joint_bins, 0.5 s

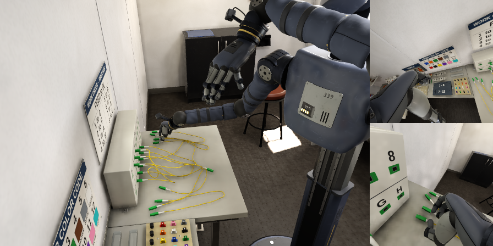R joints -12 33 29 80 -4 -60 101, 346 -705 931, 41 -15 -90, -35 -94 0, 7, tips 18 31 106, 18 63 108, 7 43 74, -10 40 66, -21 39 60. L joints 129 5 -83 93 92 -97 88, 432 -85 1471, 0 0 -100, -100 0 0, 96, tips 15 12 123, 21 -106 124, 4 -106 125, -13 -107 122, -28 -104 102. Torso joints 911. Base. Camera 863 419 1787, -44 -73 -53, -84 54 -5

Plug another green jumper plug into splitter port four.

147 126 119 98 116 142 135 17 128 128 128 128 128 128 128 128 128 128 128 128 128 128 128 128 128 128 129 128 128 129 255 128 128 128 128 128 128 128 128 128 128 128 128 128 128 128 128 128 128 128
